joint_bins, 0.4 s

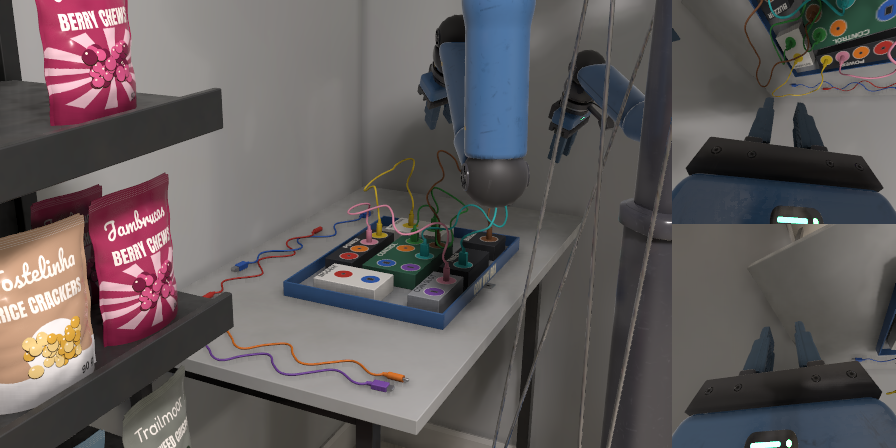R joints 6 5 103 0 -86 -34, 550 -263 979, 39 -4 -92, -43 87 -22, 32. L joints -16 -15 145 1 -90 20, 420 117 1117, 61 -19 -77, 1 97 -23, 30. Torso joints 811. Base. Camera -1048 900 1468, 88 -34 -33, -36 -93 -1

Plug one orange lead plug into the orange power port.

128 129 127 128 128 128 86 170 109 112 161 217 159 82 128 128 128 128
